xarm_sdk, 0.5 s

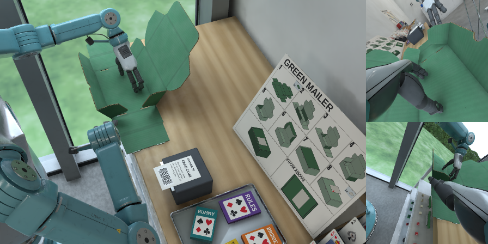R 337 -44 856, -8 -2 -100, 59 81 -7, 29, tips 55 104 75, 26 143 97, 4 154 102. L 554 189 836, 1 -1 -100, 0 100 -1, 84, tips 15 2 124, 21 -96 126, 3 -97 125. Base. Camera 96 -745 1908, 37 49 -79, 80 -60 -1
right.set_servo_cartesian([337.4, -43.7, 856.3, -176.2, -2.9, 143.6])
right.set_gripper_position(259)
right.move_thumb(55.3, 104.0, 74.6)
right.move_index(26.5, 142.9, 96.9)
right.move_middle(3.9, 153.6, 101.7)
left.set_servo_cartesian([553.9, 188.8, 836.4, -179.3, 0.5, 179.8])
left.set_gripper_position(744)
left.move_thumb(15.5, 2.5, 124.0)
left.move_index(20.7, -96.4, 125.9)
left.move_middle(3.3, -96.7, 124.9)
base.move(0.0, 0.0, 0.0)

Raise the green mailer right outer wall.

right.set_servo_cartesian([320.8, -43.3, 771.3, -199.9, 13.5, 140.6])
right.set_gripper_position(255)
right.move_thumb(55.1, 104.0, 74.6)
right.move_index(26.6, 143.0, 97.3)
right.move_middle(3.4, 153.9, 101.4)
left.set_servo_cartesian([551.6, 191.4, 827.5, -180.0, -0.1, 180.0])
left.set_gripper_position(732)
left.move_thumb(15.5, 1.0, 124.9)
left.move_index(20.7, -95.7, 125.9)
left.move_middle(3.7, -95.9, 125.4)
base.move(0.0, 0.2, 0.0)
